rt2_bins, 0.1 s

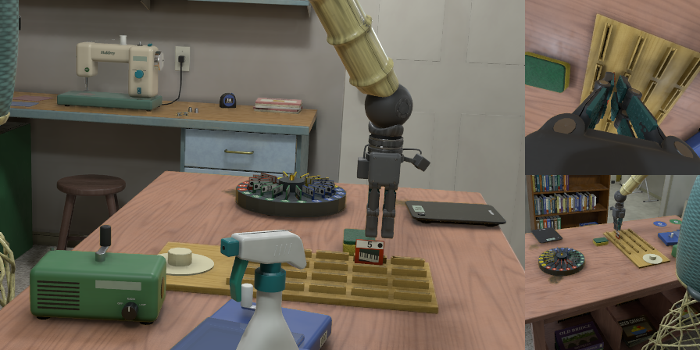R 792 -486 853, 0 0 -100, -49 -87 0, 8. Base. Camera -16 -1784 1271, 39 90 -21, 92 -39 4

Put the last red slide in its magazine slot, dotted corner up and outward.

0 128 128 124 128 128 128 235 128 128 128
